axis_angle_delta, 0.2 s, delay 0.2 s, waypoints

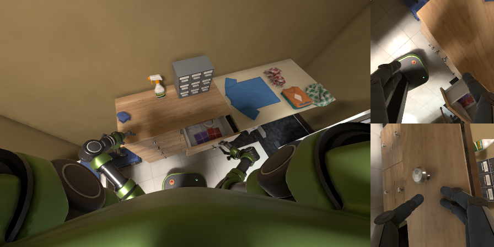R 357 -304 79, 66 60 -44, 49 10 87, 29, tips 0 -24 145, 12 23 147, -12 21 146. L 351 319 299, 15 -9 -98, 85 -49 18, 110, tips 0 64 146, 12 -63 147, -12 -63 146. Base. Camera 94 -5 1015, 46 -4 -89, -8 -100 0

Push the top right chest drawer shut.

right position: 3.9 0.9 0.1; rotation: 0.28 -0.61 -0.74 6.0; gripper: 3.3; thumb: 0.0 -0.1 0.0; index: 0.0 0.0 0.0; middle: 0.0 0.9 0.2
left position: 0.0 0.0 0.0; gripper: 10.9; thumb: 0.0 0.0 0.0; index: 0.0 0.0 0.0; middle: 0.0 0.0 0.0
base: 0.0 0.0 0.0
